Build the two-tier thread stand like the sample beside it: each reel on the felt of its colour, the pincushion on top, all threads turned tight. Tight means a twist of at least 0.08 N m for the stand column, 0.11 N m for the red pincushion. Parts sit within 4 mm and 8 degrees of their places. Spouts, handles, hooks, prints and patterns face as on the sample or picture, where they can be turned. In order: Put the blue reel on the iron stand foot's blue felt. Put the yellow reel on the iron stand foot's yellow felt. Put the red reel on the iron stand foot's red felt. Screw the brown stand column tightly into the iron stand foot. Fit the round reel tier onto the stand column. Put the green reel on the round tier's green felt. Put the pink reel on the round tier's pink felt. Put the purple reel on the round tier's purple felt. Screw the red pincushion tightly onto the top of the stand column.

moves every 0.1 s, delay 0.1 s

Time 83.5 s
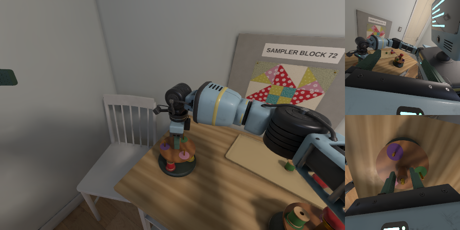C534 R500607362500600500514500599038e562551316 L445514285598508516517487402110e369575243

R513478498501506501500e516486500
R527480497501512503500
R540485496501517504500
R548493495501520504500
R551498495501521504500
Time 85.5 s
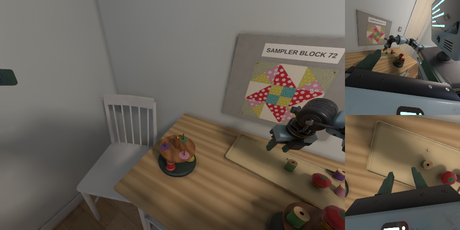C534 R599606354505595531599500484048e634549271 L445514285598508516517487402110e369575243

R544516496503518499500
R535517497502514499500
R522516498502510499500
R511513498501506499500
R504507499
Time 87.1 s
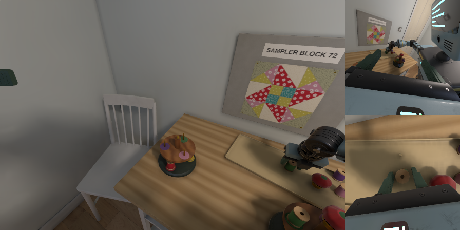C534 R619627352516593533590500456048e637552266 L445514285598508516517487402110e369575243

hold
hold
R500500500500500500478
hold
hold
hold
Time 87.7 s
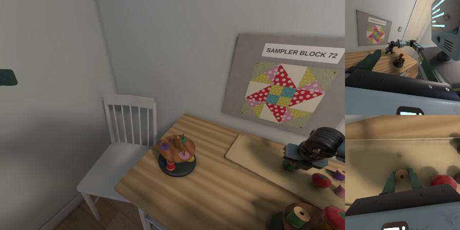C534 R619627352516593533590500456033e637552266 L445514285598508516517487402110e369575243

hold
R500500500500500500493
R500500500500500500504
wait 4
R499491501
R496482501
R485475503500498500500
R472473506500496500500
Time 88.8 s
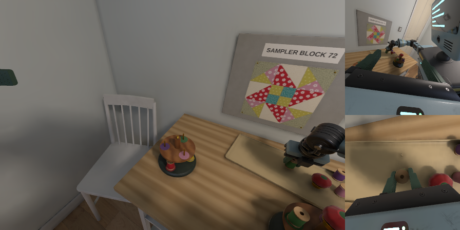C534 R617622353516593533590500457031e637551265 L445514285598508516517487402110e369575243

R459476509500494500500e492497518
R452479510500493500500e489496523
R449482511500493500500e486499526
R448485510499493500500
R447487511500493500500
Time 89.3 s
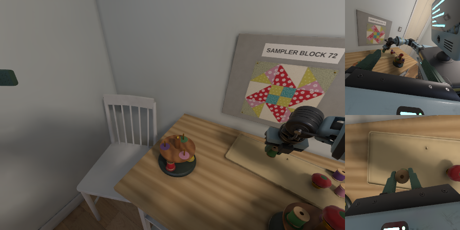C534 R593610358512593535595500468031e632550274 L445514286598508516517487402110e370575243

R447488511500492500500
R447488511500492500500
R448489511500492500500e474498530
R447490511500492501500e471497530
R447490511500492501500e470496528
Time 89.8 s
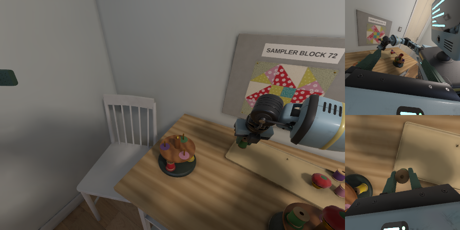C534 R567604363508593536598499480031e620550291 L445514285598508516517487402110e369575243

R446489512501492500500e467498527
R447490511501492500500e464498526
R447490511500492500500
R447490511500493500500
R447491511500493500500
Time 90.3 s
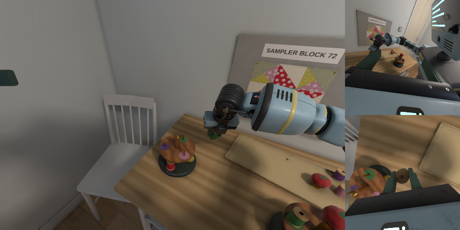C534 R535599369502593537600500497031e601549305 L445514286598508516517487402110e369575243

R448492511500493500500
R452494510501494500500
R459497508501496500500
R471500506500497501500
R482503504500498501500
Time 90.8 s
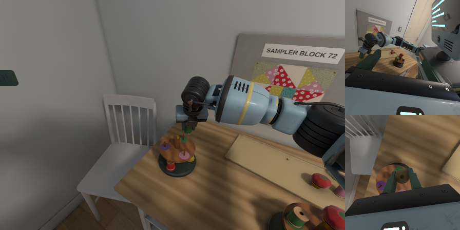C534 R510596374498593537600499507031e579548314 L445514286598508516517487402110e370575243

R492503502
hold
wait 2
R501503499
R501505499
R501507499
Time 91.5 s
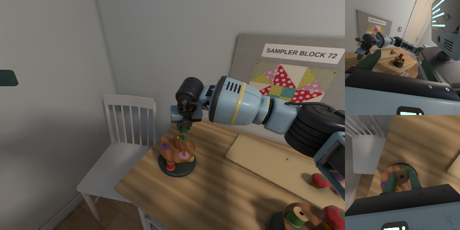C534 R507597375497593537600500508031e575549315 L445514286598508516517487402110e369575243

R501508500
R500511500
R500513500
R500514500
R500513500
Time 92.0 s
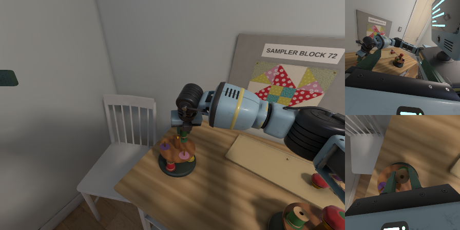C534 R507602374497593537600500508031e575552314 L445514286598508516517487402110e369575243

R500510500
R500507500
R500504500500500499500
hold
hold
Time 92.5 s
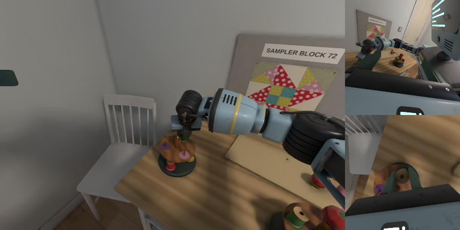C534 R507607374497593537600500508031e575554314 L445514286598508516517487402110e369575243

R500500500500500500512
hold
hold
hold
hold
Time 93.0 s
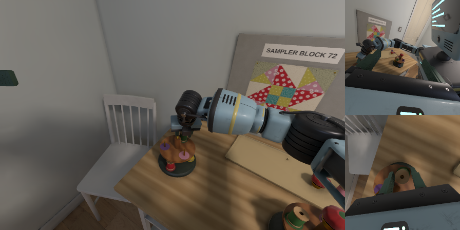C534 R507607374498593537600499508043e574554314 L445514286598508516517487402110e369575243

hold
R500492500500500500504e500492501
R501482500
R503470499500501500500
R508466497500503500500
R524471492500507500500
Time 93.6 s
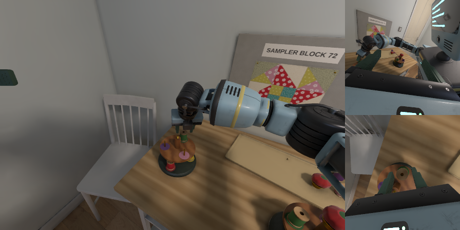C534 R508600374498593537600499508047e575549314 L445514285598508516517487402110e370575243

R541483486499511500500
R550492483499513500500
R551498482500514500500
R551502482500514500500
R551505483499515500500
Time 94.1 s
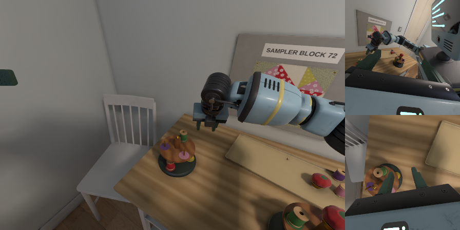C534 R531591366506593537599500485047e593546309 L445514285598507516517487402110e369575243

R551506483499516500500e536500479
R551507482499516500500e535499477
R551507482500516500500
R551508482499517500500
R551507482499517500500
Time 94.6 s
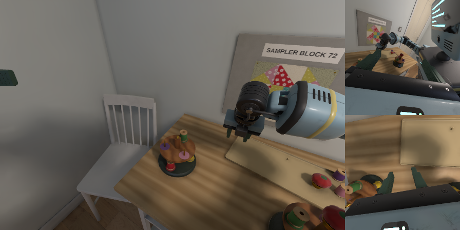C534 R556594358515593533591500459047e613547297 L445514285598507516517487402110e369575243

R551507482499517500500
R550508482500518500500
R550508482500518500500
R551507482499517500500
R551507482499517500500
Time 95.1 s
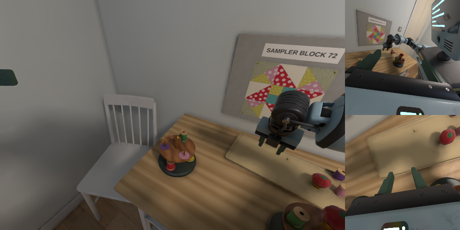C534 R584598348524593526573500432047e628548282 L445514285598507516517487402110e369575243

R550507482500517500500
R549508481500517500500
R550508481500516500500
R550508482500516500500
R549509482500516500500
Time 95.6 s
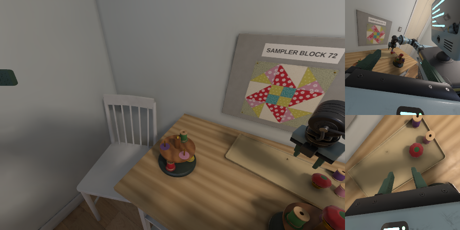C534 R614602337531594516546500411047e638547264 L445514285598508516517487402110e369575243

R549511482500515500500
R548513482500514500500
R547514483500513500500
R540516486500511500500
R532518488500509500500e503502491
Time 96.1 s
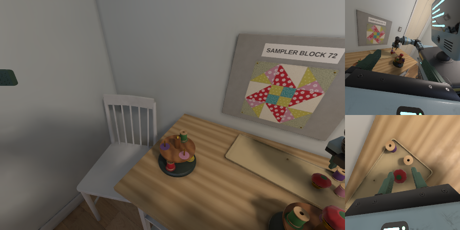C534 R641609328534594507520500402047e642545251 L445514285598508516517487402110e369575243

R520517492500506500500
R511513496500504500500
R504507499
R500503500
hold
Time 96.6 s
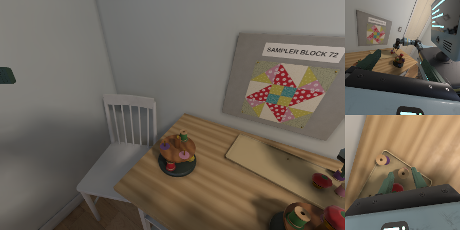C534 R648615325534594504512500401047e642545248 L445513285598508516517487402110e369575243

hold
R500506500500500499500
R500514501
R500519501499500500500
R500520500
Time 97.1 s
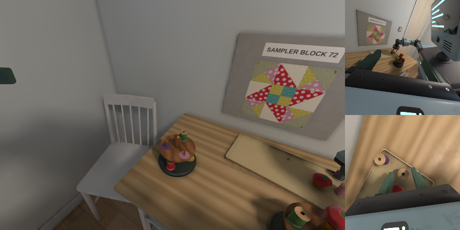C534 R648619325535593504512500401047e642546249 L445513285598508516517487402110e369575243

R500518499
R500513500
R500506500
hold
hold
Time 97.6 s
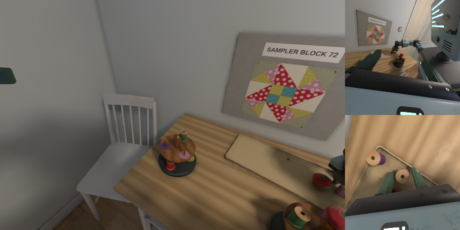C534 R648626325535594503512499401047e642547252 L445513285598508516517487402110e369575243

R500500500500500500479
hold
hold
hold
hold
R500500500500500500493
R500500500500500500504
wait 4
R500491500500499500500
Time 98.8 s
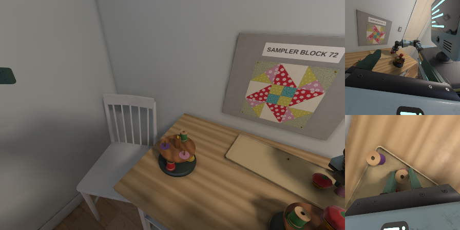C534 R648626325535594504512499401031e642547252 L445513285598508516517487402110e369575243

R499481500500497500500
R495470501500494500500
R489461503500490500500
R478458506500486500500
R468460507500484500500
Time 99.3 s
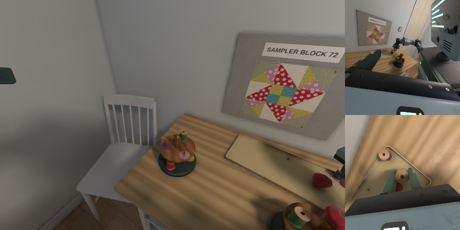C534 R645611326534594508524500403031e642545248 L445513285598508516517487402110e369575243

R460467509500483500500
R454475510500482500500
R451482511499482500500
R450487511499482500500
R450492511500481500500
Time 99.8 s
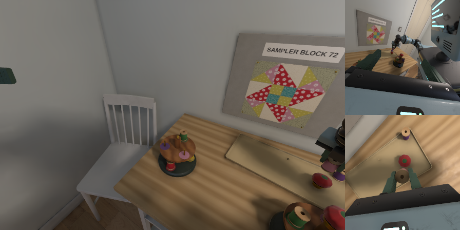C534 R621597331530594518554499416031e642544251 L445513285598508516517487402110e369575243

R451495510500481500500
R452497510500482500500e493501524
R452499510500482501500e491499526
R452499510500481501500e489498527
R453499509500481500500
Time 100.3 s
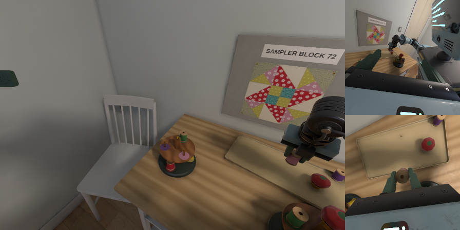C534 R594596337522594527580499440031e637547265 L445515286598508516517487402110e369575243

R454497509500482500500
R453499509499482500500
R452499509500481500500
R452498510500482501500
R451498509500482501500
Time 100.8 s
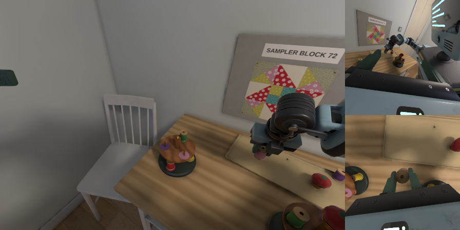C534 R569594341512594533596498471031e629547280 L445514286598508516517487402110e369575243

R451499509500481500500e476499528
R450499510500481500500e474498528
R449498510500482500500e471499528
R447499509500482500500e469501527
R446498510500482501500e465500526
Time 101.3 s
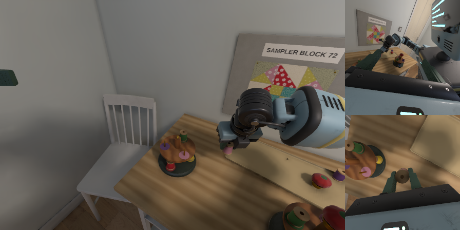C534 R541593346500594534600498505031e614547296 L445514285598508516517487402110e369575243

R445500510500482501500e464501524
R446501510501483500500e462501522
R452503508501486500500e465502518
R459504507500489501500e469502514
R471505505500492501500
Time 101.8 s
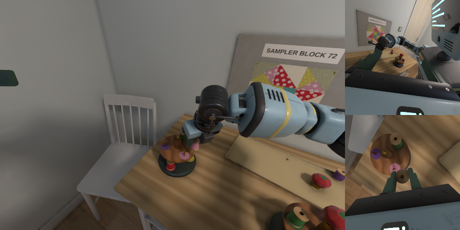C534 R513594351489594533594499535031e594548309 L445514286598508516517487402110e370575243

R482506503500495500500
hold
R498501500
hold
hold
R500502500
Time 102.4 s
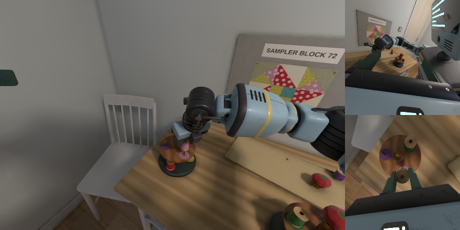C534 R506596352487594532591499541031e587549311 L445514286598508516517487402110e369575243

R501504500500499501500
R501506500
R500508500
R500511500
R500513500
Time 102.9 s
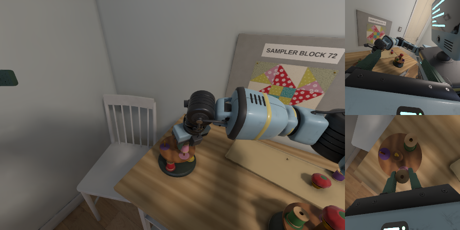C534 R506599352486594532591500542031e588550311 L445514286598508516517487402110e369575243

R500514500
R500513500
R500510500
R500507500
R500504500
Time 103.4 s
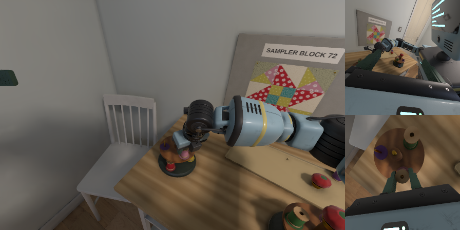C534 R506606352486594532591500542031e588554311 L445514286598508516517487402110e369575243

hold
hold
R500501500500500500513
hold
hold
hold
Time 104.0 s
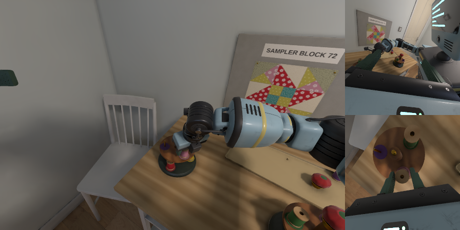C534 R506607352486594532591500542044e588554311 L445514286598508516517487402110e369575243

hold
hold
R500491500500500500503
R501481500
R504470500500501500500
R510465499500503500500
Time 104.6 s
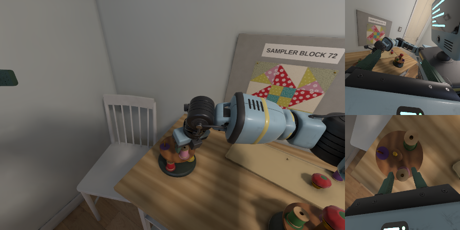C534 R507601352486594532591500541047e588552311 L445514286598508516517487402110e369575243

R527471498500506500500
R545483497500508500500e534489485
R554494496500510500500
R555499496500510500500
R554503496500511500500
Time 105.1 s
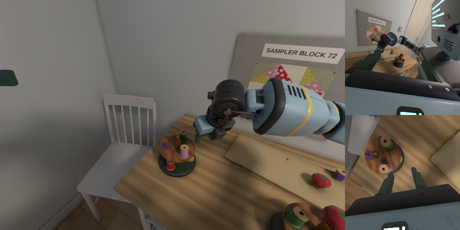C534 R526591351490593534596500528047e601547305 L445514286598508516517487402110e369575243

R555504496500512499500
R555506496500512499500
R555507497500512500500
R555508497500512500500e531498467
R555508496500513500500
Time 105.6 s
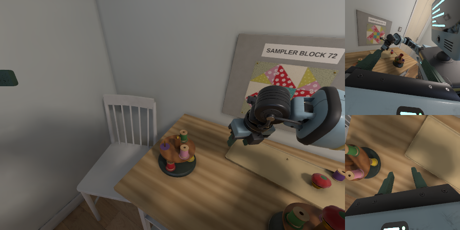C534 R556593349498593536600500507047e621548290 L445514286598508516517487402110e369575243

R554507496500513500500
R554507496500513500500
R554507496500513500500
R554508496500513499500
R554508496500513499500
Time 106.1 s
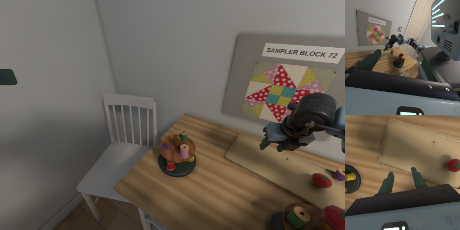C534 R583597347505593535599500485047e634547272 L445514285598508516517487402110e369575243

R555508496501513500500
R555507496501513500500
R554507495500513500500
R554507496500512499500
R554508496500512499500
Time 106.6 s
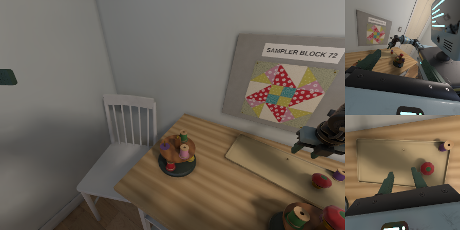C534 R616601345515593533591500459047e640546257 L445514285598508516517487402110e369575243

R554509496500512500500
R554511495501511500500
R553512496501510499500
R551514496500510499500
R544517496500509500500
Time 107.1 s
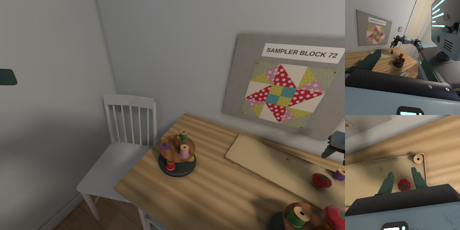C534 R643606343522593530582500443047e642545250 L445514285598508516517487402110e369575243

R536519497500507500500
R523517498500505499500
R511514499501503499500
R504508500
R501502500500501500500
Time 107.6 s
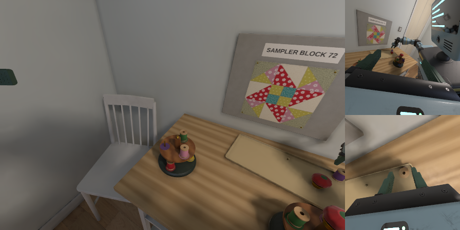C534 R659616341526593528574499433047e642545251 L445514285598508516517487402110e369575243

hold
hold
R500507500
R500514500
R500519500
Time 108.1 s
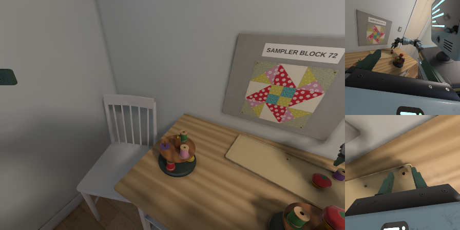C534 R659618341526593527574499433047e642546252 L445514285598508516517487402110e370575243

R500520500
R500518500
R500513500
R500507499
hold
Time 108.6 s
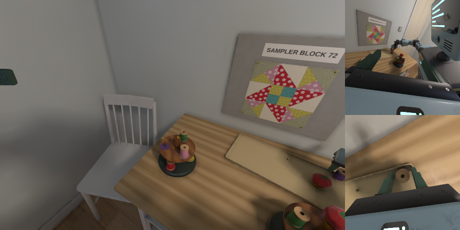C534 R659627341526593527574499433047e641547254 L445514285598508516517487402110e369575243

hold
hold
R500500500500500500479
hold
hold
hold
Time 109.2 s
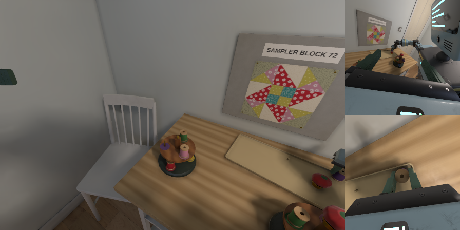C534 R659627341526593527574499433032e641547254 L445514285598508516517487402110e369575243

hold
R500500500500500500493
R500500500500500500504
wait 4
R499491500500499500500
R496481501500497500500
R484475503500495500500
R469473505500492500500
R458475506500490500500
